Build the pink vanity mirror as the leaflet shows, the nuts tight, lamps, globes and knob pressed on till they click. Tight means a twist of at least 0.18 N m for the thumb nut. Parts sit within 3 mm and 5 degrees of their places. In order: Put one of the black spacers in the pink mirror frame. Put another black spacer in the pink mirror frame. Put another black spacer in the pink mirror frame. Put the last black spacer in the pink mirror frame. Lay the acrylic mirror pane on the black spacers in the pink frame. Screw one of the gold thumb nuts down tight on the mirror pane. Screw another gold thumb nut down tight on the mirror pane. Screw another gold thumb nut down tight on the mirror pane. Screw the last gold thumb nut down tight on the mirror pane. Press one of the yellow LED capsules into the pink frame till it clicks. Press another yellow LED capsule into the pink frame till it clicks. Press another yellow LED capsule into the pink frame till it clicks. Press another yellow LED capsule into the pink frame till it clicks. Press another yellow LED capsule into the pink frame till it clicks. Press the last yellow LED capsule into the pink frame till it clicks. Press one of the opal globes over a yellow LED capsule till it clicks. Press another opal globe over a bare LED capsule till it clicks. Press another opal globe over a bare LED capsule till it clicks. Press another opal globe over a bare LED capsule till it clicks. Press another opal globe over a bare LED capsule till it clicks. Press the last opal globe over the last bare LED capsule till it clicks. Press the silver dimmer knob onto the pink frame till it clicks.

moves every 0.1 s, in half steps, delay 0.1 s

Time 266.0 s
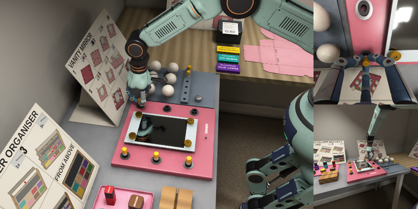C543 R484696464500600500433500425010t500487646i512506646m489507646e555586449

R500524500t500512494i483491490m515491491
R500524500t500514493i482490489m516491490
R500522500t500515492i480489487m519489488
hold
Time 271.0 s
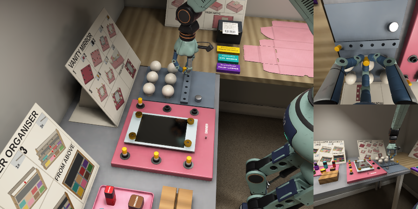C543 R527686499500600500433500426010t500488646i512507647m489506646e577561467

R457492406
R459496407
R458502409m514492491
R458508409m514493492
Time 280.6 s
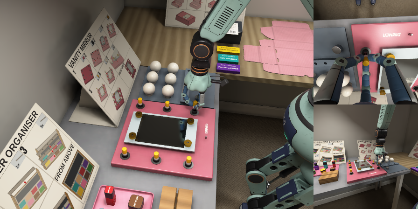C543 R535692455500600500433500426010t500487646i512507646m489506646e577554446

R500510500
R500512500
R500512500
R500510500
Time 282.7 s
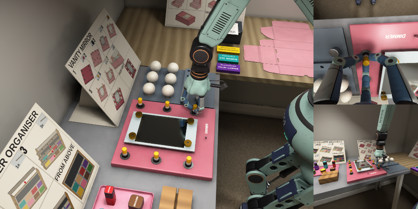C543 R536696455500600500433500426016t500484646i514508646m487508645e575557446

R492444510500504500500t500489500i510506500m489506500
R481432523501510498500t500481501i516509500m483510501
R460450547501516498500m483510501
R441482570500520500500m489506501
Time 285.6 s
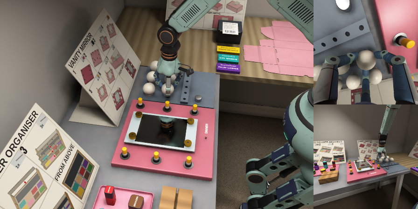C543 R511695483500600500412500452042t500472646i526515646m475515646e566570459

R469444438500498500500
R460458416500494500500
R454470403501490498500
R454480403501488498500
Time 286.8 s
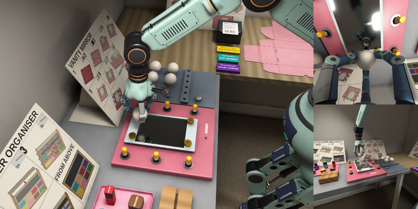C543 R484679428500600500425500433042t500472646i526515646m475515646e559574431

R459510413500486500500
R464514423499488502500i471485484
R476516449499490502500
R487514470499492502500
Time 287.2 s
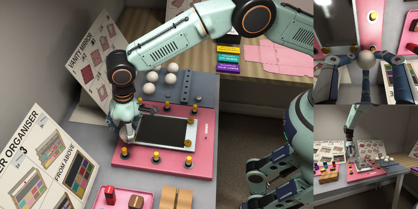C543 R475681409501600501433501426042t500472646i526515646m475515646e554586421

R495508485
hold
hold
hold
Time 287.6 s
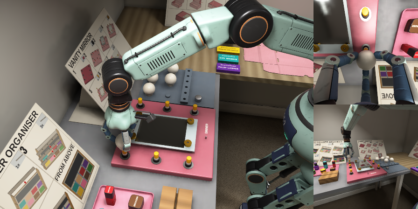C543 R473683404500600500435500424042t500472646i526515646m475515646e553589419

R499504502
R501508504
R501518503
R500528500
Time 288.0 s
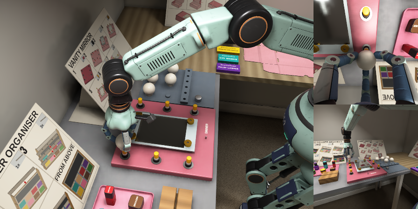C543 R473684405500600500435500424042t500472646i526515646m475515646e553589419

R498534499
R500532500
R500528500
R500522500
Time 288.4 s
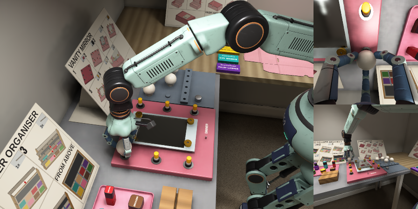C543 R473691405500600500435500424042t500472646i526515646m475515646e551593419

R500514500
hold
hold
hold
R500506500
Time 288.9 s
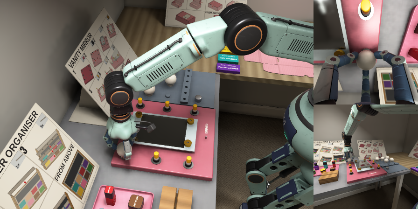C543 R473694405500600500435500424042t500472646i526515646m475515646e551595419

R500516500
R502522501
R502528501
R502528501i473484486m528484485
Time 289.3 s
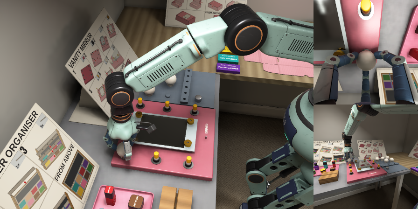C543 R473695405499600500435500424041t500473645i525516645m475515645e551595419

hold
hold
R500510500t500511496i486491495m515491495
R497500501t500499500i499500500m501500500
R497498501t500498500i501501500m499501500
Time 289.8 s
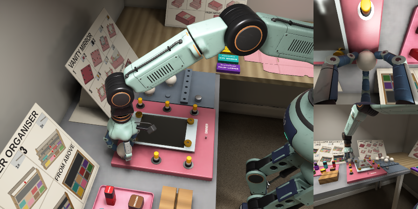C543 R473695405500600500435500424042t500472645i526516645m475515645e551595419

R500494500t500497500i502502500m497502500
R500480500t500494500i504503500m495503500
R499464502t500496500i502501500m497501500
R502442511t500496501m497501501
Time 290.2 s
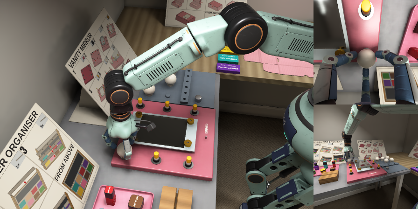C543 R473692405500600500435500424051t500467646i530518646m471517646e551594419

R506430525i501500501
R513442558t500498501m499501501
R520464588m499501500
R523484604t500499500
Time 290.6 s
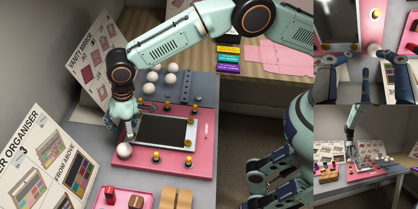C543 R475679414499600500435500424056t500464647i531518646m469518647e554584423

R523496608
R524504606
R524506606501500498500
R524510604
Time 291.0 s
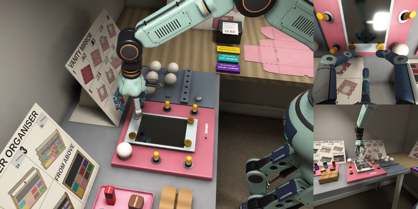C543 R480678437500600500435500424057t500464647i531518647m468518646e558577434

R523514604
R524516606
R524518606
R524522606
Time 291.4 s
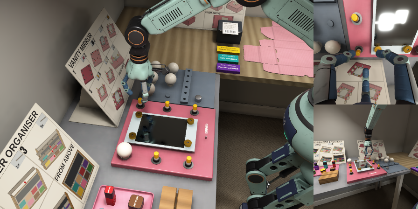C543 R486681460500600500435500424057t500464647i531518647m468518646e559575445

R521524601
R520526592
R519528579
R512526555
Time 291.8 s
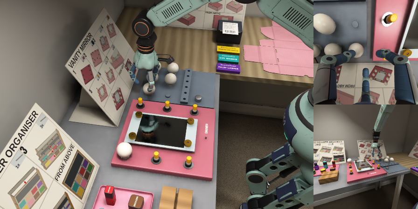C543 R490687481500600500435500424057t500464647i531518647m468518646e560578456

R508522532
R504510512
R501504503500498500500
R500500500
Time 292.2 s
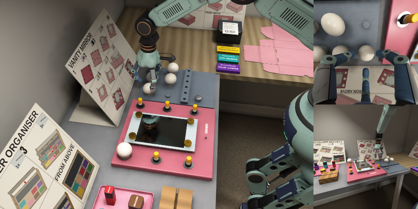C543 R492690487500600500435500424057t500464647i531518647m468518646e560581460

hold
R500504500
R500522500
R499540497
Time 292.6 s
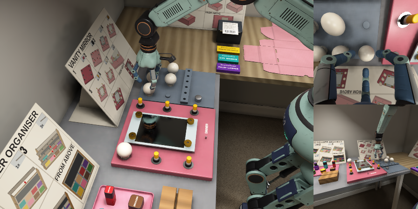C543 R492691487500600500436500423057t500464647i531518647m468518646e560581460

R499540497
R500528500t500505500i496497500m504498500
R500516500
R500506500t500505500i496497500
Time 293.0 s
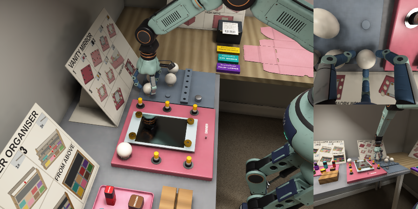C543 R492699487500600500436500423053t500466647i530517647m470518646e558586461

Rt500505500i496498500m504498500
Rt500505500i499499500m504498500
Rt500500499i500501500
Rt500499500m501499501
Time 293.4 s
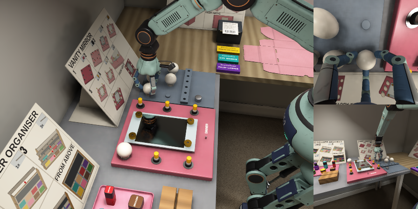C543 R492699487500600500436500423046t500470647i528516647m474516646e558586461

R500498500t500510497i488492496m510494497
R500484500t500520493i477486490m521488490
R501466498t500526489i469482483m529483483
R502446482
